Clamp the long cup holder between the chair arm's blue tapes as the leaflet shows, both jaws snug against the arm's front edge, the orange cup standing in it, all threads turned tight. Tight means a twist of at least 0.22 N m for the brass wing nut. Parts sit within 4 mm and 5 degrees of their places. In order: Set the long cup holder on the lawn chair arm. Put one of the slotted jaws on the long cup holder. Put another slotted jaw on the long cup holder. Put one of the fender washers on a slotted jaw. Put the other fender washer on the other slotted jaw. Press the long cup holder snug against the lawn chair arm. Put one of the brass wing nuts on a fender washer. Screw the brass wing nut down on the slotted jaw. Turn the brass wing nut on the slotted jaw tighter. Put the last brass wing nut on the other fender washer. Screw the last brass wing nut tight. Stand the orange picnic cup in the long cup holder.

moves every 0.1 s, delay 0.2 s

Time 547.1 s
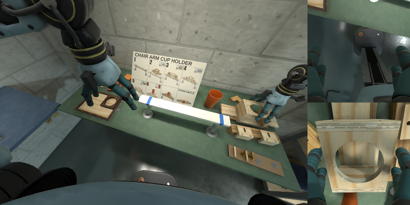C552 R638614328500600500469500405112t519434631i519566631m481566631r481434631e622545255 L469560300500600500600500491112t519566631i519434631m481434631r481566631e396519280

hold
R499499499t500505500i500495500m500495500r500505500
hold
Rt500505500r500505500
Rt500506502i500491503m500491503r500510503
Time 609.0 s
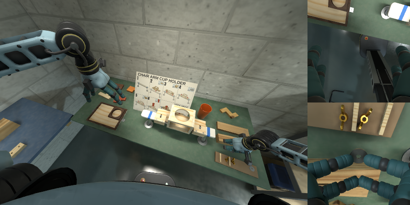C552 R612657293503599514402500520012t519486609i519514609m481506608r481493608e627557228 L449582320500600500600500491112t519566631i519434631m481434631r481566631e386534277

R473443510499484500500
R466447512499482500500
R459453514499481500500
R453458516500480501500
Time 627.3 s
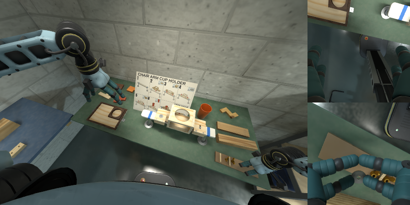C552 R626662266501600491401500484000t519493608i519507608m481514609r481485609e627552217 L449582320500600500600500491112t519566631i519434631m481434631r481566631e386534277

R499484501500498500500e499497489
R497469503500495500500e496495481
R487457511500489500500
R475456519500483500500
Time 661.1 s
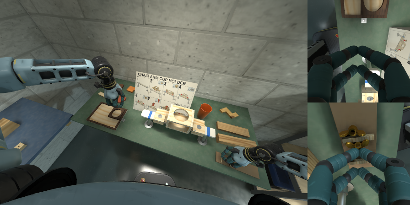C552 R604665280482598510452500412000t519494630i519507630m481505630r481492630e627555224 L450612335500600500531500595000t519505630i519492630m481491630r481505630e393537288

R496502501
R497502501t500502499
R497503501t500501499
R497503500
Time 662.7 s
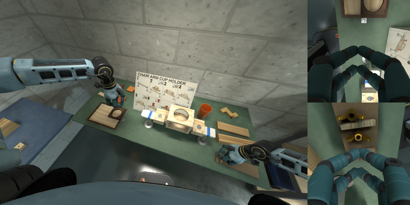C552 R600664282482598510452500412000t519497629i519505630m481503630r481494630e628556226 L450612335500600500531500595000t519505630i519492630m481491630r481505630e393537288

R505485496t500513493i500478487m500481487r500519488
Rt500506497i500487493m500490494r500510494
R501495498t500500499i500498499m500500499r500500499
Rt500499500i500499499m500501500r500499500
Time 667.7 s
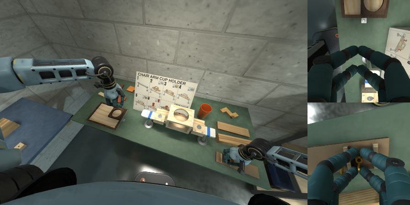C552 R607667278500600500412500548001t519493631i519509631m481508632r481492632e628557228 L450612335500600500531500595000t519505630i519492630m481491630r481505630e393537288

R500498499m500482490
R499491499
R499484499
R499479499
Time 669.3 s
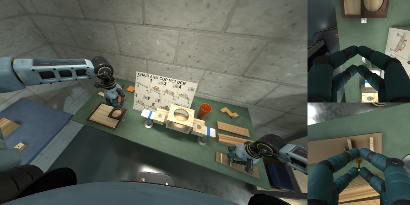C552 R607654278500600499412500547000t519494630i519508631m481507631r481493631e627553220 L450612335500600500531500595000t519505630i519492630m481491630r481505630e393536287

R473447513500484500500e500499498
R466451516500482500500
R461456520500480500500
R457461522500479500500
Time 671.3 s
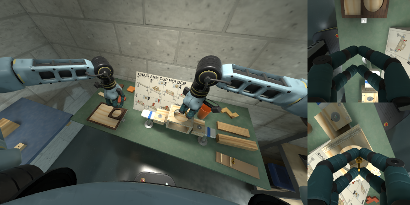C552 R536599314500600499430499429000t519494630i519508631m481507631r481493631e605550281 L450612335500600500531500595000t519505630i519492630m481491630r481505630e394536287

R452520523501479500500
R460535519501481501500
R472547514502483501500
R483553509501486501500
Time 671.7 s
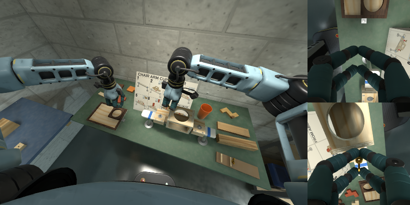C552 R518600324500600498452498412000t519494630i519508631m481507631r481493631e587550292 L450612335500600500531500595000t519505630i519492630m481491630r481505630e394536287

R493549504502490501500
R498541501501494501500
R501525499
R502512499
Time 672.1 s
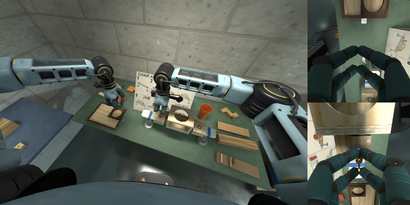C552 R509617328500600498469498405000t519494630i519508631m481507631r481493631e578558295 L450612335500600500531500595000t519505630i519492630m481491630r481505630e394536287

hold
R502500499501500500500
hold
R501500499
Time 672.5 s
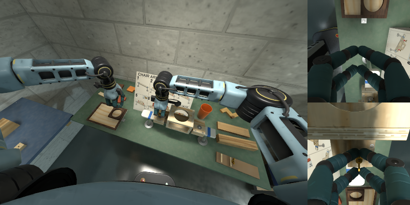C552 R509623328500600498471498404000t519494630i519508631m481507631r481493631e577561295 L450612335500600500531500595000t519505630i519492630m481491630r481505630e394536287

R501502499500499500500
R501504499
R501504499
R501504498i500481489
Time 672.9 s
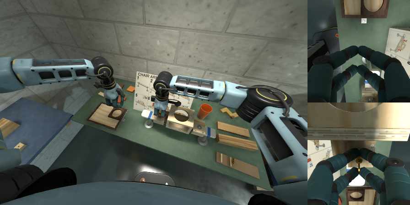C552 R509624328500600499472499404000t519494630i519508631m481507631r481493631e577561295 L450612335500600500531500595000t519505630i519492630m481491630r481505630e394536287

R501504498
R501503498
R501503499
hold
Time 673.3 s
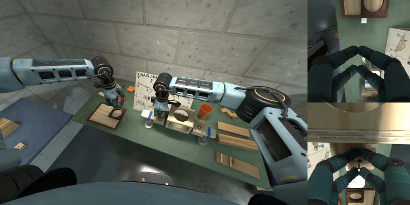C552 R509625328500600499472499404000t519494630i519508630m481507631r481493631e577561295 L450612335500600500531500595000t519505630i519492630m481491630r481505630e394536287

R501502499
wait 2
Rt500505498i500491496m500490496r500509496
Rt500499500i500499500m500499500r500499500
Rt500498500i500502500m500502500r500498500
Rt500496500i500504500m500504500r500496500
Rt500494500i500507500m500507500r500494500
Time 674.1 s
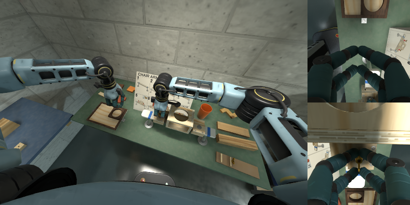C552 R509625329500600499472499404000t519493630i519508630m481508631r481492631e577561295 L450612335500600500531500595000t519505630i519492630m481491630r481505630e394537287

Rt500493500i500507500m500507500r500494500
Ri500504500m500504500
Rt500498500
hold
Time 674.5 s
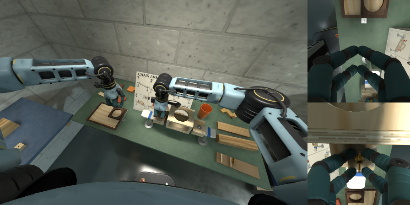C552 R509626328500600499472499404011t519487631i519514631m481513631r481487631e577562295 L450612335500600500531500595000t519505630i519492630m481491630r481505630e394536287

hold
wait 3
R502500498
hold
hold
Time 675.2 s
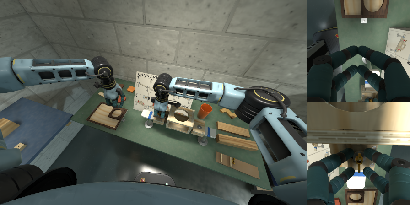C552 R509626328500600499472499404014t519485631i519516630m481515631r481485631e577562295 L450612335500600500531500595000t519505630i519492630m481491630r481505630e394536287

hold
R501488499t500504500i500496500m500495500r500505500 L511496497500498500500t500499500i500503499
R502475499 L523493496499494500500t500502500i500499499m500500499r500501499
R505460498 L539497494496483500500t500509500i500493500m500495500r500508500
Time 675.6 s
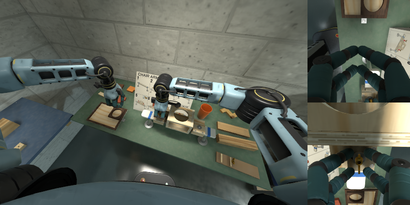C552 R509626328500600499472499404014t519485631i519515630m481515631r481485631e577562295 L450612335500600500530500595000t519505630i519492630m481491630r481505630e394536287

R510452496t500504500i500496500m500495500r500505500e510476499 L551504493494472500500t500513501i500489501m500491501r500513501e538493528
R521451492m500495500r500505500 L555508493492465499500
R533455488500501500500t500504500i500496500m500495500r500505500 L552510493491461498500t500505501i500494501
R544469483t500504500i500496500m500496500r500505500 L548509493491460496500t500501500i500498500m500498500r500503500
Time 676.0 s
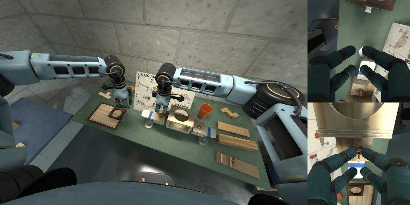C552 R511612328500600499472499404005t519490631i519511630m481509631r481490631e580556295 L464612333500600495508505600013t519515631i519486631m481486631r481512631e402534293

R551483480t500504501i500496501m500497500 L546509492492459495500
R556498479499501499500i500496501 L546508492493459494500t500499500i500501500
R557507479t500502499i500496499m500494498r500506498 L546509492494459493500r500499500
R557512479500502499500t500506497i500490496m500488495r500511495 L549510493494460492500t500499500
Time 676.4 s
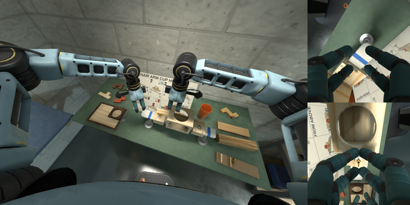C552 R526602322499600500471500404000t519494631i519508631m481507632r481493632e593550289 L481615331509599486460516590019t519518631i519482631m481483631r481517631e413535301

R555513479t500504498i500495497m500493497r500506497 L551510493495462491500i500501500m500501500e524503509
R545513482i500494497m500493497r500507497 L547509493497469493500t500499500i500501500e525501508
R533514486m500493497 L539508493498478494500
R518515492 L524505495500488496500
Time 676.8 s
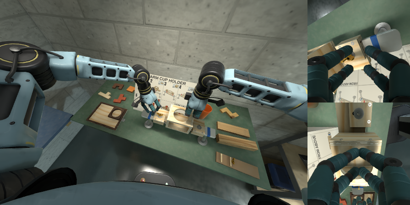C552 R546606316500600501470501405000t519494631i519507631m481506632r481494632e609552276 L499619329524596487425527561018t519517631i519483631m481483631r481516631e421537304

R507515496i500495498r500507497
R501515499m500494497
R499514499r500506497 L498499500500500499500
R499509499
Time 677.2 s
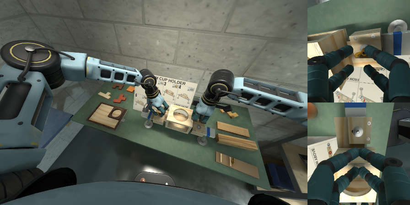C552 R553611313500600500470500405000t519494631i519507631m481506632r481494632e615554269 L508621328529595491418530549016t519516631i519484631m481484631r481516631e426537306

R499506498
Rm500495498
Rt500503499i500496498r500506498
hold
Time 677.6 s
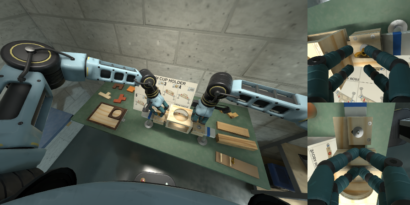C552 R553613314500600501469501405000t519494631i519507631m481506631r481493631e615555269 L508620328530595491418530549016t519516631i519484631m481484631r481516631e427538307

Rr500505498 Lt500493500i500503501m500503501r500497501
Rt500502498m500496498 Li500504500r500496500
Lt500493499i500504500m500504500r500496500
Rr500505498 Lt500495499i500505499m500505499r500495499
Ri500496498 Li500505499m500506499r500495499
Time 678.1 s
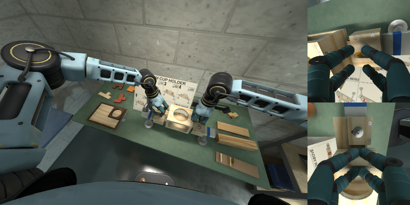C552 R553613314500600501469501405000t519494631i519507631m481506630r481493631e615555269 L508620329530595491418530549008t519510631i519486631m481486632r481514632e427538307

Li500505499r500495499
Rm500496499r500504499 Li500505499m500504499r500495499
hold
Rm500497499
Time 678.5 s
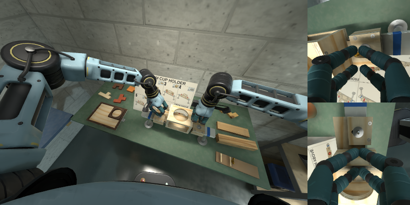C552 R553613314500600501469501405000t519494630i519507631m481506630r481493630e615555269 L508620328530595491418530549000t519507630i519491631m481491631r481509631e426538307

Lr500499500
L499500499
hold
Rr500503499
Rt500502499i500497498
hold
Rm500498499 L499503500
L499507501
L499510501
L499510500501503500500
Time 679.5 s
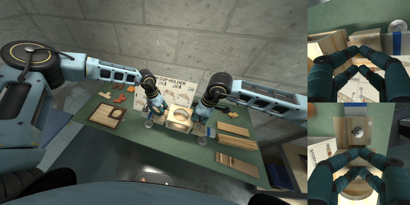C552 R553613314500600501469501405000t519494630i519507630m481506630r481493630e615555269 L508621328530595491418530549000t519507631i519493630m481492630r481507631e426538307

L499509500507521498500
Rr500502499 L499507500513541496500
L499504500517555494500
L499502499519560494500
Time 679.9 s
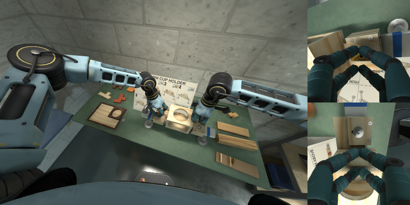C552 R553613314500600501469501405000t519494630i519507630m481506630r481494630e615555269 L508624329529595490422530555000t519507631i519493630m481492630r481507631e427540307

L500500499519561493500
L500500500519561494500
L500500500519561494500m500502500
Rm500499500 L500500500519561494500e498507500
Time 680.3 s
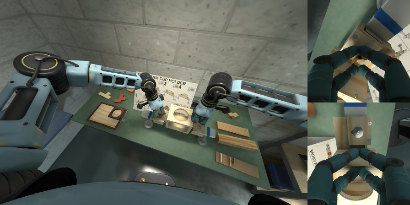C552 R553613314500600501469501405000t519494630i519507630m481506629r481493629e615555269 L508625329529595491480516597000t519507630i519493630m481493630r481507631e425545307

L500500499519561493500t499500500
L500500499519561493500
L500500499519561493500m500501499
L500500499519561494500t499500500
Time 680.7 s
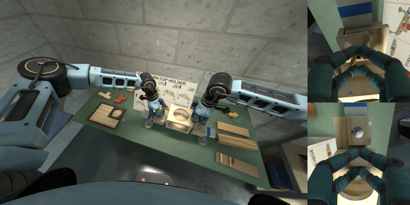C552 R553613314500600501469500405000t519494630i519507630m481506629r481493629e615555269 L508625329529595490553492585000t519507630i519493630m481493631r481507631e424548307

L499500499519561494500
L499500499519561494500e498505499
L499500500519562493500t501500500
L500500500517554494500
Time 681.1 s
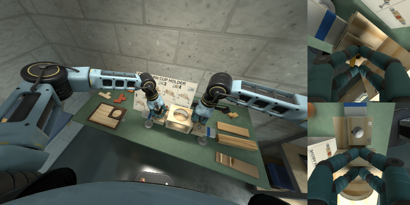C552 R553613314500600501469500405000t519494630i519507630m481506629r481493629e615555269 L508625329529595490594473522000t518507630i519493630m481493630r481507631e423551307

Rr500502500 L500496500505517498500t502500500
L500492500492474502500t501500500m500500501
L500487500483444505500t499500500e501487500
L499486499480433507500t499500500m500501500e502483500
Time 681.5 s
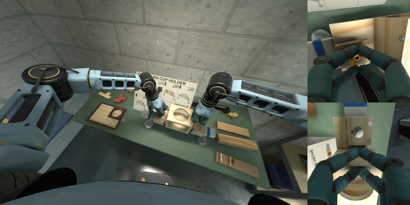C552 R553613314500600501469501405000t519494630i519507630m481506629r481493629e615555269 L508625329529595490586469460000t519507631i519493630m481494630r481508631e423552307

L499490499479432507500e503484500
L499495499478432507500
L499499499478431507500
L500500500479431507500
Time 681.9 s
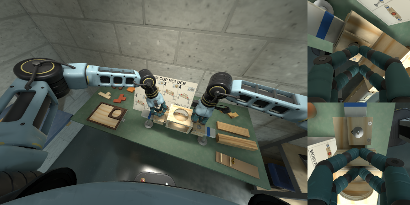C552 R553613314500600501469500405000t519494630i519507630m481506629r481493629e615555269 L508621329530595491590475535000t519507631i519493630m481493631r481508631e423547307

Rm500499500 L500500499479431507500
L500499499479432507500
L499500499478432507500t500499500
L499500500478432507500e507488500
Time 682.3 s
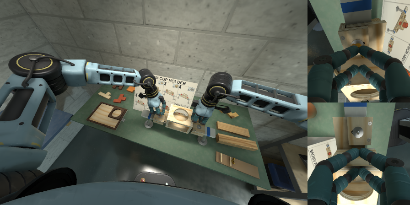C552 R553613314500600501469500405000t519494630i519507630m481506629r481493629e615555269 L508620329530595491532499595000t519507631i519493630m481493631r481508631e424544307

Rr500501500 L499500500478431507500
L499500500479431507500
L499505499479431507500
L499510499481439506500
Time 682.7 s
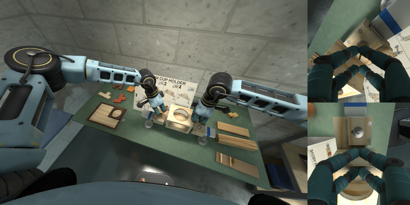C552 R553613314500600501469500405000t519494630i519507630m481506629r481493629e615555269 L508620329530595491450524583000t519507631i519493630m481493631r481508631e425540307

L500513499493479502500
Rm500500499 L500512500507524498500
L499508500517556495500
L499504500521566493500
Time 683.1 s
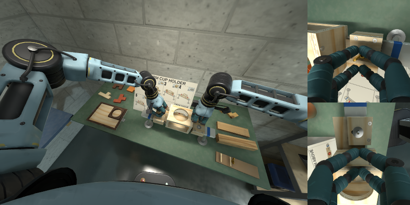C552 R553613314500600501469500405000t519494630i519507630m481506629r481493629e615555269 L508623329530595491409531526000t519507631i519493630m481493631r481508631e428537307

Rm500499500r500501500 L499502500521568492500
L499501500521569493500t500501499e495510500
L500500500522569493500
L500500499522569493500t499502499
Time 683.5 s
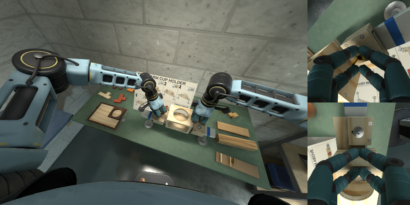C552 R553613314500600501469501405000t519494630i519507630m481507629r481493629e615555269 L508625329529595490454523586000t519506631i519492631m481493631r481508631e426543307

Rt500501499 L500500499521569492500t499501500
L500499499521569493500t499501501
L500500499521569493500t499499502
Ri500497499 L500500499522569493500t499498502e499506500
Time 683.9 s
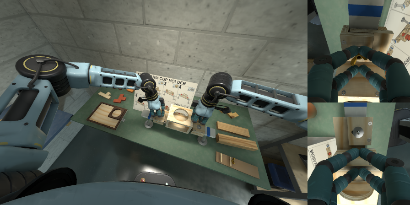C552 R553613314500600501469501405000t519494630i519507630m481507629r481493629e615555269 L507625329529595490537498593000t518508630i519493630m481493630r481508631e425547307

L500500499522568492500t500497502
Rt500502500 L499500499521568492500t500497500
L499500499521568493500t501498499
L499499500519561494500t501500497m500501499
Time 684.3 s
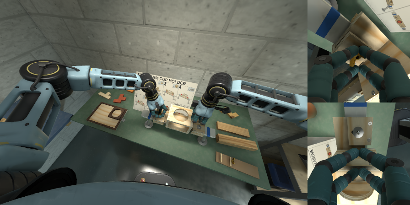C552 R553614314500600501469500405000t519494630i519507630m481507629r481493629e615555269 L508626329529595491592475530000t518506632i519493631m481493630r481508631e424550307

L499496500507522498500t500501498
Rt500502499 L500492500493477502500t500501499m500500499
L500488500483445505500e501488500
L500486499480434506500m500501500e502484500
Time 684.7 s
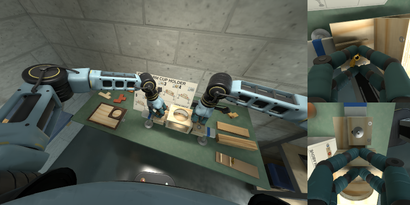C552 R553614314500600501469501405000t519494630i519507630m481506629r481493629e615555269 L507625329529595491587470461000t519506630i519492631m481494630r481508631e423552307

L499490499479432507500m500501500e503485500
L499495499479431507500
L499498499478431507500
Rr500502500 L500499499478431507500
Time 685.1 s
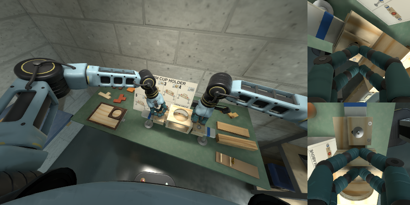C552 R553613314500600501469500405000t519494630i519507630m481506629r481493629e615555269 L508621329530595491590475535000t519507631i519493630m481493630r481508631e423547307

L500500499478431507500
L500500500479432507500e506488500
L499500499479432507500
L499499499479432507500
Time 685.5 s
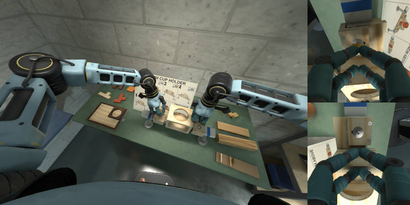C552 R553613314500600501469500405000t519494630i519507630m481506629r481493629e615555269 L508620329530595491532499595000t519507631i519493630m481493630r481508631e424544307

L499500499478431507500
L499500500478431507500
L499505500478431507500
L499509499480436507500
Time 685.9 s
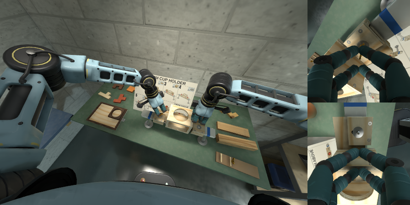C552 R553613314500600501469500405000t519494630i519507630m481506629r481493629e615555269 L508621329530595491450524583000t519507631i519493630m481493630r481508631e426539307

Rm500498500 L499508499486455505500
hold
hold
L500500500500499500500
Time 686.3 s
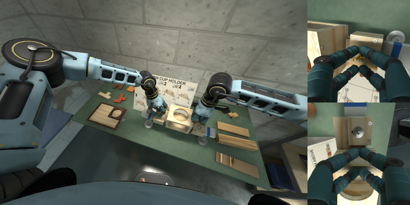C552 R553613314500600501469500405000t519494630i519507630m481506629r481493629e615555269 L507623329529595490407531518000t519507631i519493630m481493630r481508631e428536307

hold
hold
L499504499507524497500
L499508499515547495500
L499508500520564493500e495515502
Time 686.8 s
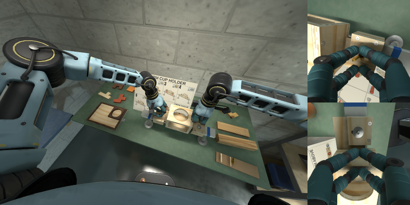C552 R553613314500600501469500405000t519494630i519507630m481506629r481493629e615555269 L508623329529595491405530512000t519507631i519493630m481493630r481508631e429536307

L499504500521568493500
Ri500496499 L499501500521569493500
L500501500522569493500t499500500
L500501500522569493500t499500501
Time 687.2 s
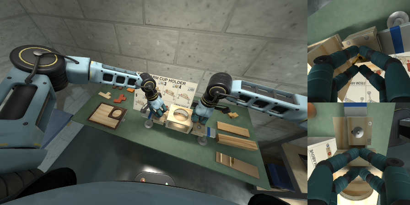C552 R553613314500600501469501405000t519494630i519507630m481506629r481493629e615555269 L508625329530595490437527573000t519506630i519493630m481493630r481508631e427541307

L500500500522568493500
L500500499521568493500
L500500499521569493500t499500500
L500500499521569493500t499500499e498508500
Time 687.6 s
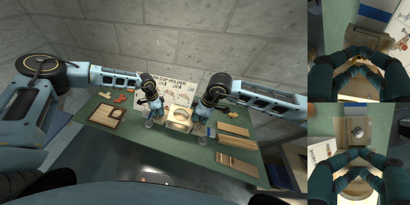C552 R553613314500600501469501405000t519494630i519507631m481506629r481493629e615555269 L507626329529595491516505599000t518507631i519493630m481493630r481508631e425546307

L500500499521569493500t500500498
L500500499521569492500
L500500499521569492500t501500500m500500501
L499500500522568492500
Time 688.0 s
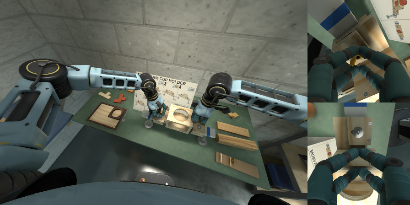C552 R553614314500600501469500405000t519494630i519507631m481506629r481493629e615555269 L508626329529595490584480551000t518507630i519493630m481494630r481508631e424549307

L499500500519561493500t501499502
Re499500502 L499497500507521498500t500499501e500498500
L500492500493477502500t500499500
L500488500483445506500m500499500
